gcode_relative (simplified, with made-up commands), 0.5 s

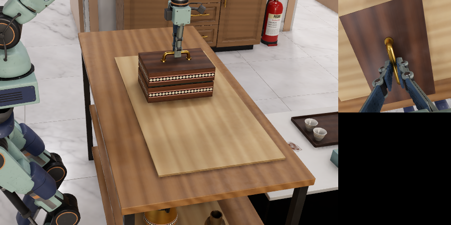R 630 31 173, 0 0 -100, -12 -99 0, 12. Base. Camera -19 -1404 897, 34 77 -54, 93 -38 4

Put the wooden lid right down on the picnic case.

G91 G1 X0.1 Y0.0 Z-9.1 A0.2 B-0.1 C0.0 S0.0
